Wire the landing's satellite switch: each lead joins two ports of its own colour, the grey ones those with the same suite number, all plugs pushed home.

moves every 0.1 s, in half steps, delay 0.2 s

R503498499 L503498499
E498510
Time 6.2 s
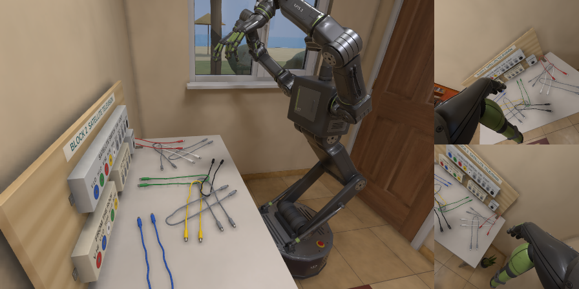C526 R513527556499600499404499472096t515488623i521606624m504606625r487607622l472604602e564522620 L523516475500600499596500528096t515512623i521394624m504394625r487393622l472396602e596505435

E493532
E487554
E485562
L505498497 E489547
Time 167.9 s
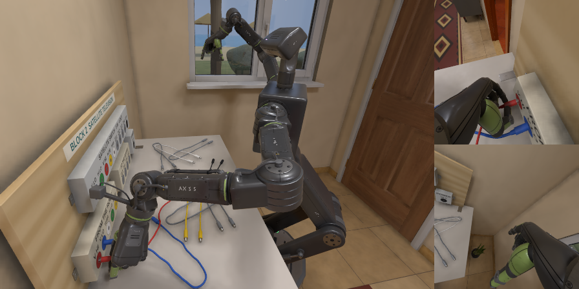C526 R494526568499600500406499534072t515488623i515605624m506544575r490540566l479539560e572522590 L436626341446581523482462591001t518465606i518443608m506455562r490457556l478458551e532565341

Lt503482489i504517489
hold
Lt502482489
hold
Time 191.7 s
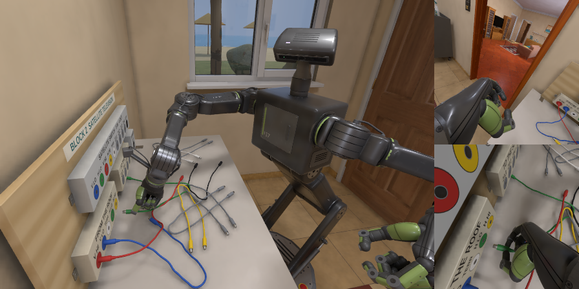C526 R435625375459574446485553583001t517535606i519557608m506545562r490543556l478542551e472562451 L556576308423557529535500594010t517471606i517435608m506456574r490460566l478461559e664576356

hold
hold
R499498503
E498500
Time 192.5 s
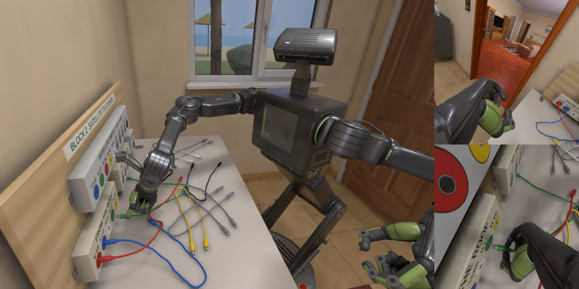C526 R433627375459573446484553583001t517535606i519557608m506545562r490543556l478542551e472563450 L556576308423557529535500594010t517471606i517435608m506456574r490460566l478461559e664576356

E379500
E384500
E406500
E441500
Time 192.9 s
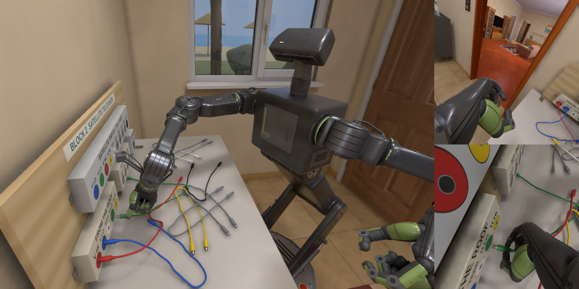C526 R433627375459573446484553583001t517535606i519557608m506545562r490543556l478542551e472563450 L556576308423557529535500594010t517471606i517435608m506456574r490460566l478461559e664576356

hold
hold
hold
hold
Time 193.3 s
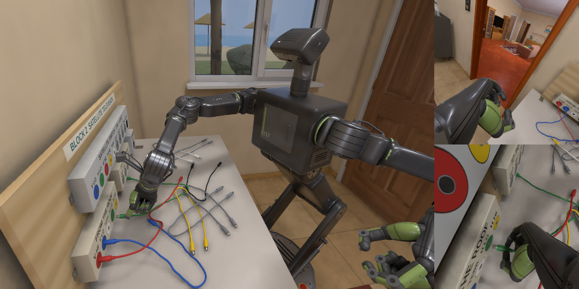C526 R433627375459573446484553583001t517535606i519557608m506545562r490543556l478542551e472563450 L556576308423557529535500594010t517471606i517435608m506456574r490460566l478461559e664576356

hold
hold
R496498501499508498500
R491498502499514498500
R489500501499512498500
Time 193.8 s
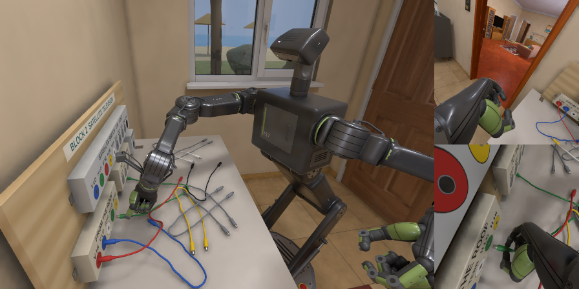C526 R432626375459574446487553583001t517535606i519557608m506545562r490543556l478542551e473563450 L556576308423557529535500594010t517471606i517435608m506456574r490460566l478461559e664576356

R489500501
R491498502500502500500
R491494502
R489492501t502510495i501490495
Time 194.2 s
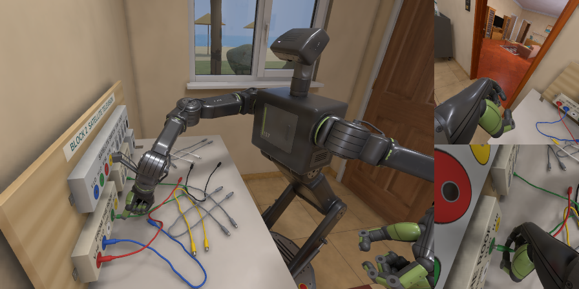C526 R430627375457574448492554584001t516535606i519557608m506545562r490543556l478542551e474564447 L556576308423557529535500594010t517471606i517435608m506456574r490460566l478461559e664576356

R489490501t502512494i501489494
Rt503514493i502487493
Rt503515491i503486491
Rt504517490i504484490
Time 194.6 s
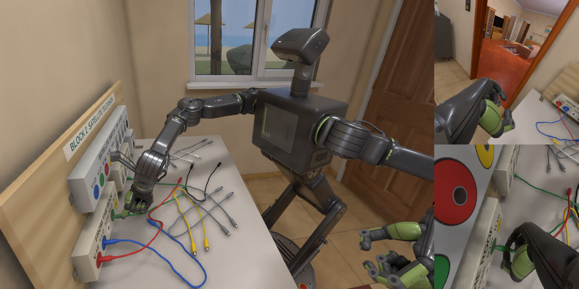C526 R430626374457574449492554584001t516535606i518557608m506545562r490543556l478542551e474564447 L557576308423557529535500594010t517471606i517435608m506456574r490460566l478461559e664576356

R491496502t504519489i504482489
hold
R497496503
R503498505i504482488
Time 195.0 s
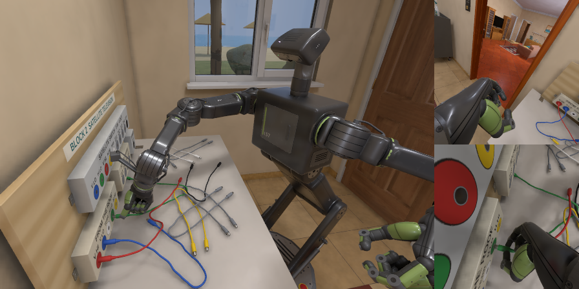C526 R430626374457574449492554584001t516536606i518557608m506545562r490543556l478542551e474564447 L557576308423557529535500594010t517471606i517435608m506456574r490460566l478461559e664576356

R507498504
R511498505t503517490i503483490
R509496505t503513493i503487493l501500499
Rt502509495i502491495m500500499
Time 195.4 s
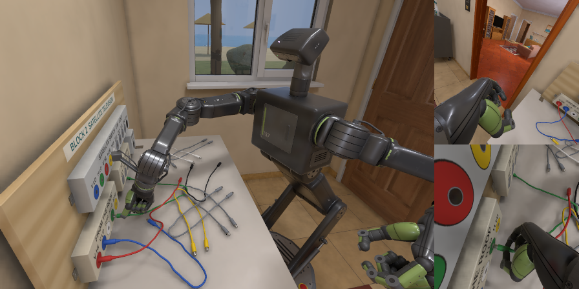C526 R431626375456574449492554584001t517536607i519557608m506545562r490543556l478542551e473563448 L556576308423557529535500594010t517471606i517435608m506456574r490460566l478461559e664576356

Ri502491495
hold
Rm500500501l500500501
hold
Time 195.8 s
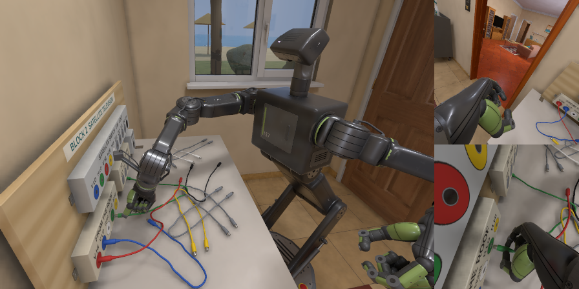C526 R431626375456574449492554584001t517535607i519557608m506545562r490543556l478542550e473563448 L556576308423557529535500594010t517471606i517435608m506456574r490460566l478461559e664576356

hold
hold
R501498502
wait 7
R499496502500502500500
R497494503500504500500
R496494501
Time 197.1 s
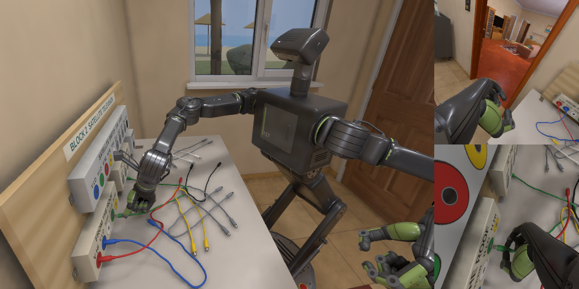C526 R431626375456574449492554584001t517535607i519557608m506545563r490543556l478542551e474563448 L556576308423557529535500594010t517471606i517435608m506456574r490460566l478461559e664576356

R494496500
R494498500
R493498502
R494496500
